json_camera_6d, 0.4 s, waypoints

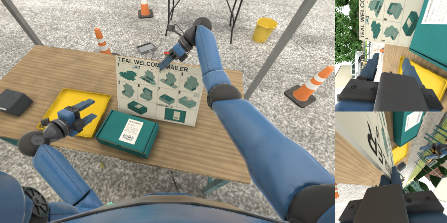R -25 -205 737, -71 55 44, -19 45 -87, 7. L -311 -9 665, 38 -47 80, -13 83 55, 60. Base. Head 0 57. Camera 1562, 0 -54 -84
{"right": {"position": [-0.025, -0.205, 0.737], "rotation": [0.675, 0.706, 0.213, -0.194, 0.449, -0.872], "gripper": 0.007}, "left": {"position": [-0.311, -0.009, 0.665], "rotation": [0.915, 0.316, -0.253, -0.133, 0.825, 0.549], "gripper": 0.060}, "base": [0.000, 0.000, 0.000], "head": [-0.001, 1.002]}

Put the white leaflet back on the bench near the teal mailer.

{"right": {"position": [-0.025, -0.205, 0.738], "rotation": [0.677, 0.705, 0.213, -0.195, 0.451, -0.871], "gripper": 0.047}, "left": {"position": [-0.311, -0.009, 0.665], "rotation": [0.915, 0.315, -0.253, -0.133, 0.825, 0.549], "gripper": 0.060}, "base": [0.000, 0.000, 0.000], "head": [-0.001, 1.001]}
